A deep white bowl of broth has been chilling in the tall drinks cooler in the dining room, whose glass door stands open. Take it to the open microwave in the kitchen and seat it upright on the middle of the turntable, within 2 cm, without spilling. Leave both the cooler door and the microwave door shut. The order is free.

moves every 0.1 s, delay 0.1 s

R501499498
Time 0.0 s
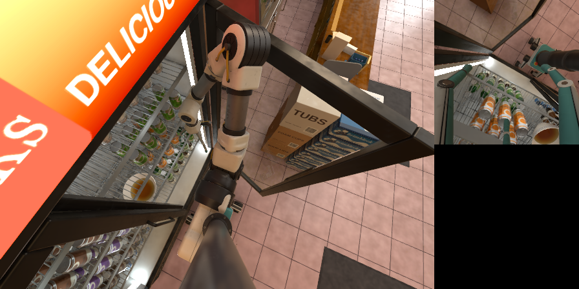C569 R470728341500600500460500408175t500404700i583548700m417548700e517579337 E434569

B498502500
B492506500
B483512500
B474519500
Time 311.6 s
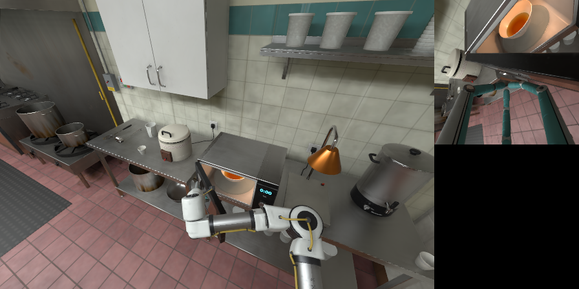C536 R477685387496567574504574433008t500490700i509505699m491505700e568639319 E500536

R544505503517513500500e523508496
R544504505517512499500
R543503507517512499500
R543503509517511498500
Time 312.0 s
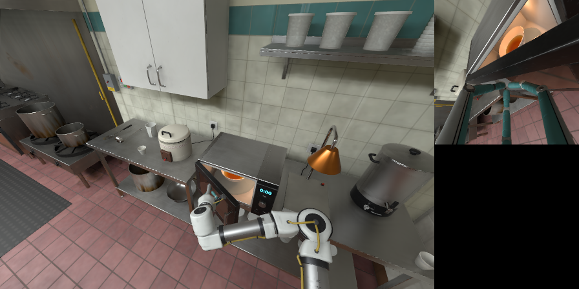C536 R492686390507552585496586449008t500489700i509505699m491505699e576641318 E500536

R543503511516511498500
R541503513515511497500t500499500
R537502514514510497500
R533502516514509496500
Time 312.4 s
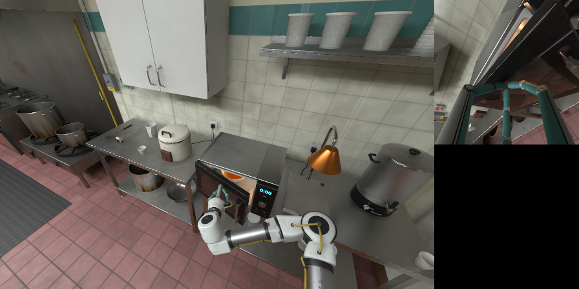C536 R507686394519536591493593465008t500489699i509505699m491505699e582645317 E500536

R531501519513508496500
R526501519510507497500
R522500519508506498500
R517500519505504499500e502503500
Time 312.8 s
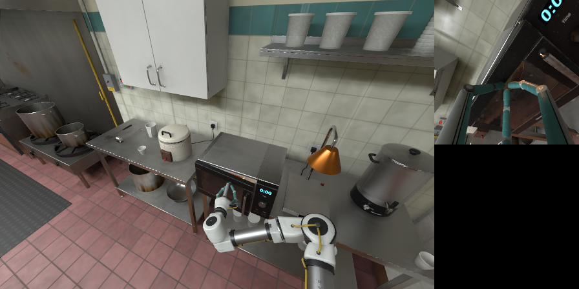C536 R517686400528523593494597478008t500489699i509505699m491505699e584649317 E500536

R513500519504503499500
R512500518503503499500t500498501
R512501518t500496502
Rt500495503i502499501
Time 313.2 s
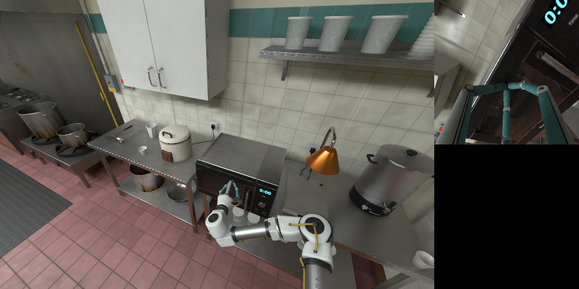C536 R521688408531518593494598483006t500493697i508506699m491505699e585652320 E500536

R510502514500502500500t500493503
R510502514t500491504
Rt500490504
Rt500489505i503497502
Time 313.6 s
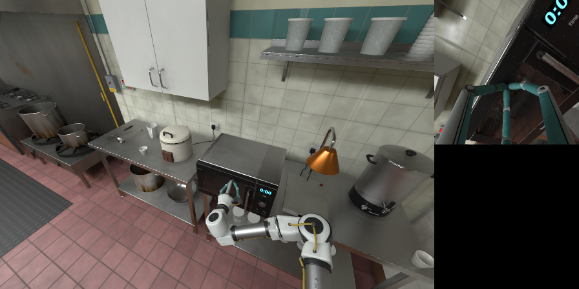C536 R523688409532517593495599484005t500494697i508508698m491505699e586653322 E500536

Rt500488505i503496502
R509502511t500487505i503496503
R507502508t500486506i504495503
R503501499t500485506
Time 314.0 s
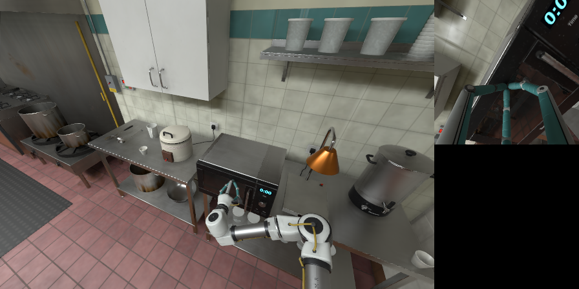C536 R523688409532517593495598484006t500493698i508506699m491505699e586653322 E500536

R496499488t500485505
R488491477499499500500i504498501
R479477469498497501500i501501500
R473461469496494501500t500502500i498503499
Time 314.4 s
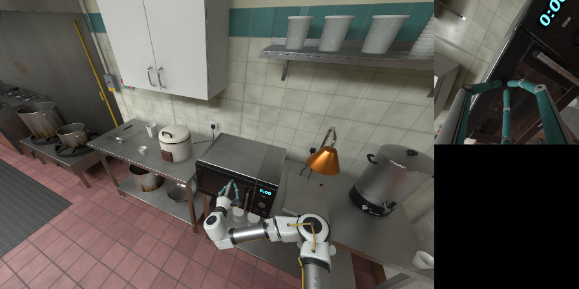C537 R520688403532518593494598483016t500479703i512502701m491505699e583653319 E500536

R472449480494492501500t500509497e501468492
R475441491492490501500t500509497i498502499
R478436498491489502500t500506498
R480438499492489502500
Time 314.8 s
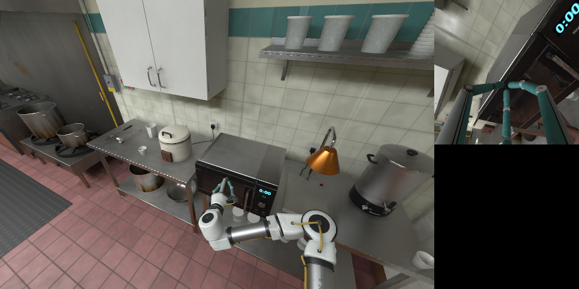C536 R511673397524525594495597476010t500488700i509505700m491505699e582644318 E500536

R482443500493489502500
R485454500494491501500
R489466500496494501500
R492478500497496501500
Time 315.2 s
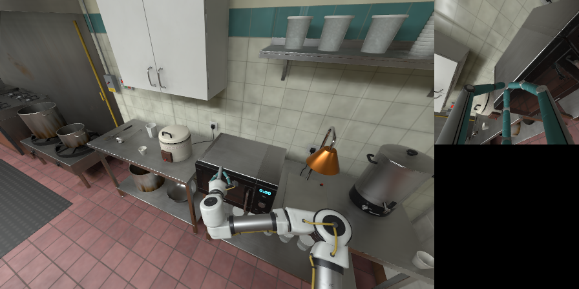C536 R505656398513533594496594467009t500489700i509506700m491505699e585634314 E500536

R495488499
hold
hold
hold
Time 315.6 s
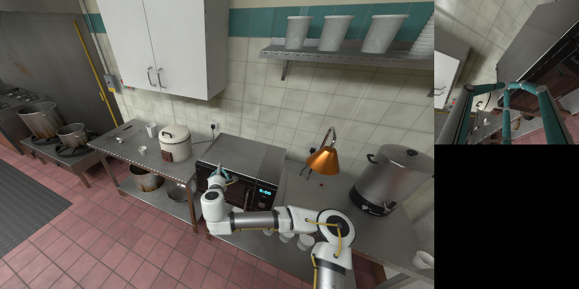C536 R503653398510535593496594465009t500489700i509506700m491505699e585632312 E500536

hold
hold
B498500500
B496501499
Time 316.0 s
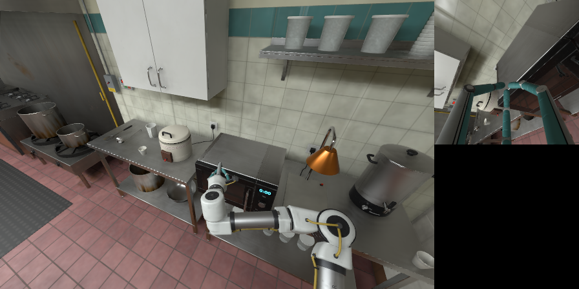C536 R503653398510535593496594465009t500489700i509506700m491505699e585632312 E500536

B492503498
B489504497
B486505497
B483506497
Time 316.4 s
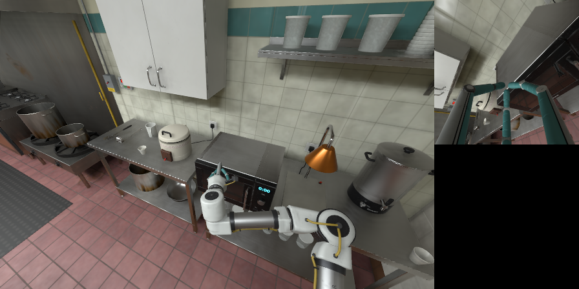C536 R503653398510535593496594465009t500489700i509506700m491505699e584632313 E500536

B479507496
B476508495
B473509494
B471510493
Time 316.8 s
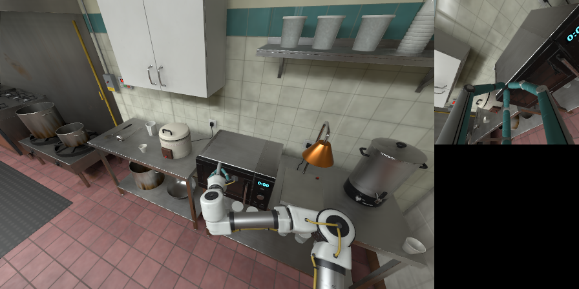C536 R503653398510535593496594465009t500489700i509506700m491505699e584632314 E500536

B468511493
B465512492
B461512491
B459513491
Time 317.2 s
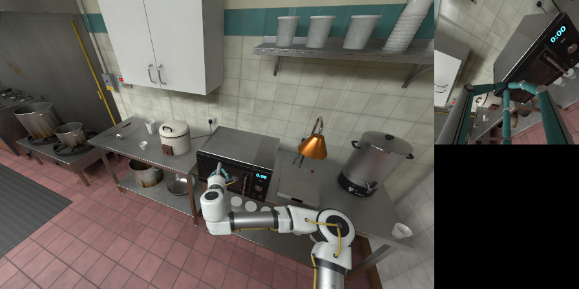C537 R503653398510535593496594465009t500489700i509506700m491505699e585632314 E500536

B456515491
B454516490
B452517489
B449517489
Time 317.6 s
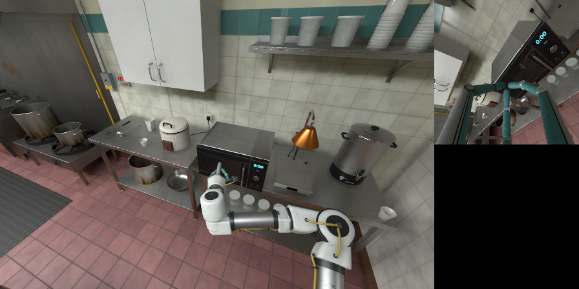C536 R503653398510535593496594465009t500489700i509506700m491505699e585632315 E500536

B447518488
B445519488
B443520487
B440520487
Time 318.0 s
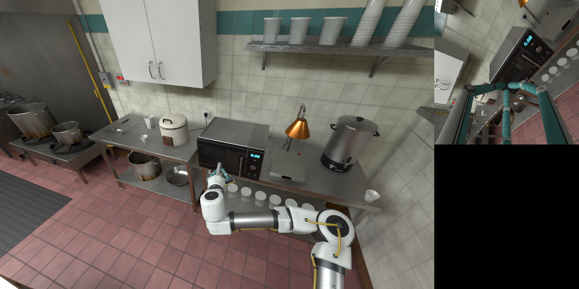C536 R503653398510535593496594465009t500489700i509506700m491505699e585632316 E500536

B439521487
B437521486
B436522486
B434522486
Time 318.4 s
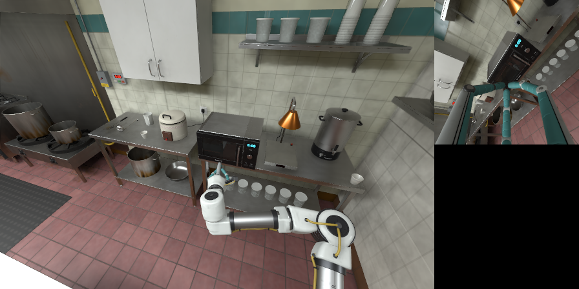C536 R503653398510535593496594465009t500489700i509506700m491505699e585632316 E500536

B433523485
B432524485
B431524485
B429524484
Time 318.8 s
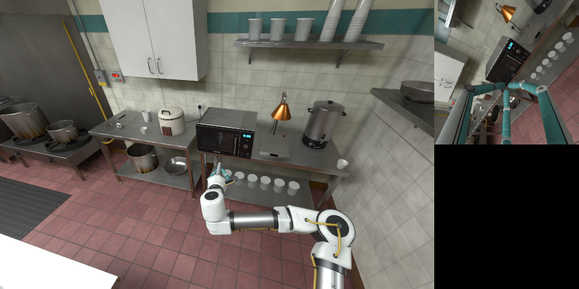C536 R503653398510535593496594466009t500489700i509506700m491505699e585632317 E500536

B429524484
B428525484
B428525484
B427525484
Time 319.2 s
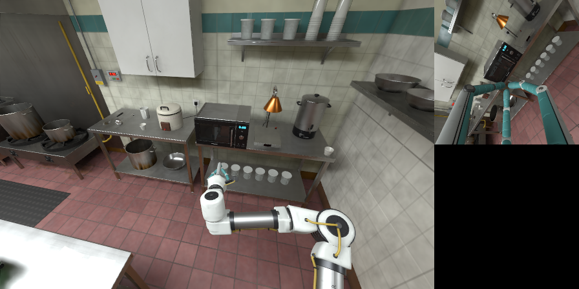C536 R503653398510535593496594465009t500489700i509506700m491505699e585632317 E500536

B427525484
B427525484
B427525484
B428525484
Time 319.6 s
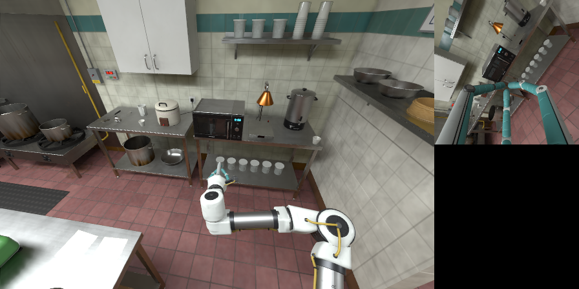C536 R503653398510535593496594466009t500489700i509506700m491505699e585632317 E500536

B428525484
B428525484
B428525484
B430525485
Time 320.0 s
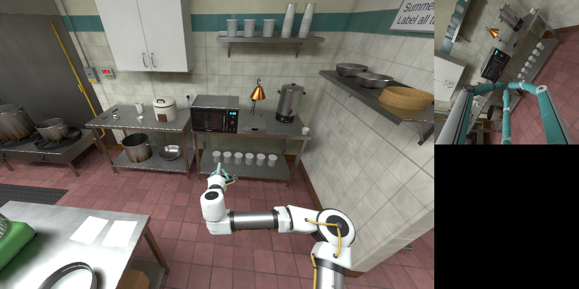C536 R503653398510535593496594465009t500489700i509506700m491505699e585632317 E500536

B431524485
B432523485
B432523485
B434523485
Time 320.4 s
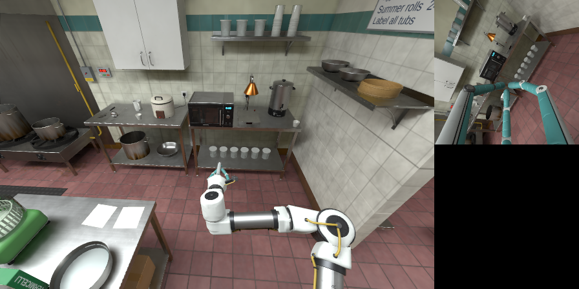C536 R503653398510535593496594465009t500489700i509506700m491505699e585632317 E500536

B435522486
B437521486
B439521486
B441521487
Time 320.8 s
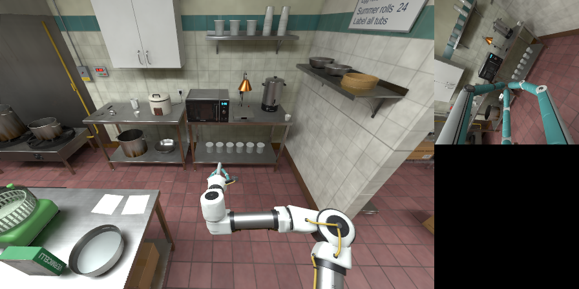C536 R503653398510535593496594466009t500489700i509506700m491505699e585632316 E500536

B442520488
B444519488
B446518488
B449517488
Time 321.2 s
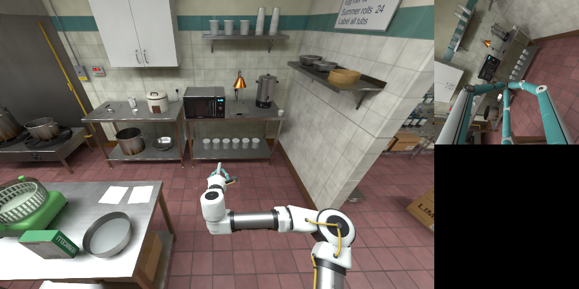C536 R503653398510535593496594466009t500489700i509506700m491505699e585632316 E500536

B451517489
B454516490
B456515491
B459514491
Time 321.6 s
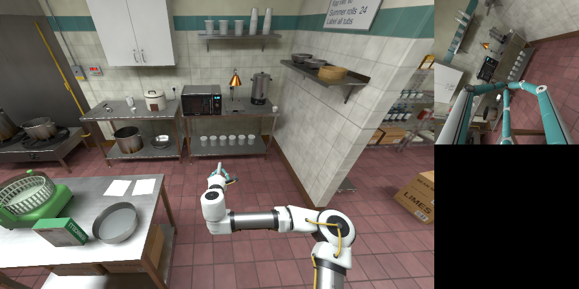C536 R503653398510535593496594466009t500489700i509506700m491505699e585632315 E500536

B461513491
B464512492
B467511493
B470510493
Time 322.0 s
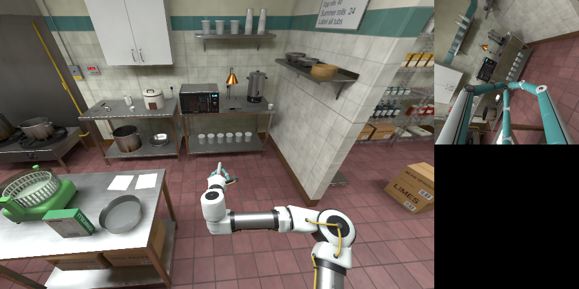C536 R503653398510535593496594466009t500489700i509506700m491505699e585632315 E500536

B473509494
B476508495
B479507495
B482506496
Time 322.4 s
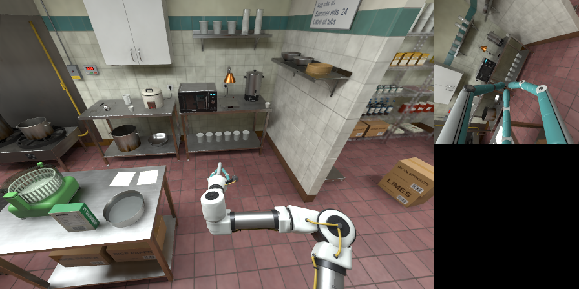C536 R504653398510535593496594466009t500489700i509506700m491505699e585632314 E500536

B485505497
B488504498
B492503498
B495502499
